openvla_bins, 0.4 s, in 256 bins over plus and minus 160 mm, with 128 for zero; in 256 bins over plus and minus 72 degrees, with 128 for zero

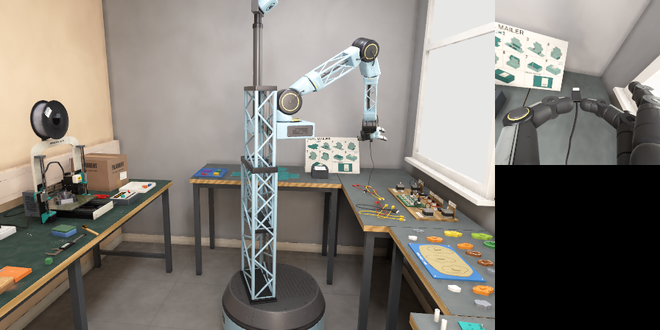R 837 -184 2322, 33 22 92, 94 -19 -29, 9, tips 0 -18 158, 30 98 174, 0 14 161, -30 98 174. Base. Camera 635, 0 -98 -21

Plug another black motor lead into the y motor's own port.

124 82 101 113 117 134 0 128 129 127 128 127 128 128 127 127 128 127 128 128 128 128
